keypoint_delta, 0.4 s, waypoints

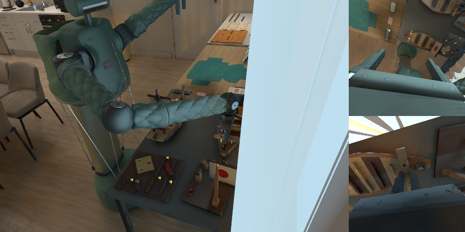R 199 802 904, 1 100 -1, -38 0 -93, 17. L 14 283 1346, 0 100 0, -26 0 -96, 110. Camera 907, -5 58 81, 100 8 0

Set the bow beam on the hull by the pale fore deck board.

R501519499491500487504500518 L499501500501500500502501500
